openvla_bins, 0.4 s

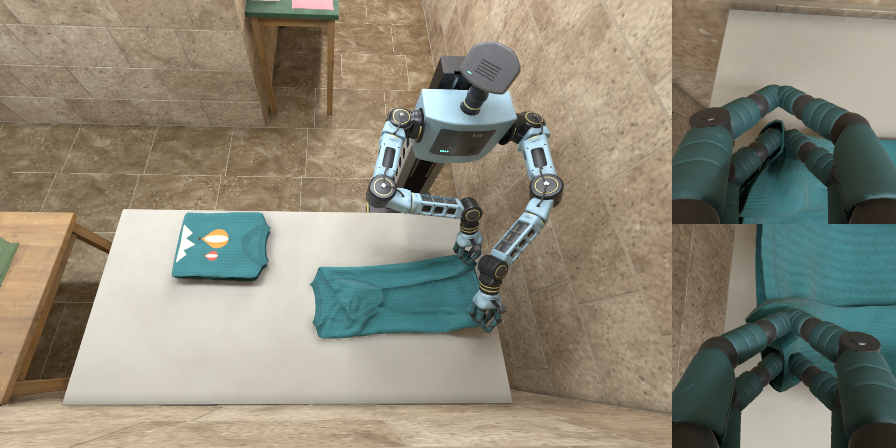R 496 129 1162, 21 80 56, -98 18 11, 0, tips 18 0 130, 19 8 133, -19 9 131, -19 -7 131. L 508 349 1062, 2 95 31, -100 4 -6, 0, tips 19 1 130, 19 -7 133, -19 -8 132, -19 7 131. Base. Camera 1226, 3 -40 -91

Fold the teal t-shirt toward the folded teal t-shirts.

113 122 107 143 142 114 0 128 128 128 128 128 128 128 128 128 128 128 128 114 118 107 120 125 131 0 128 128 128 128 128 128 128 128 128 128 128 128 128 128 128
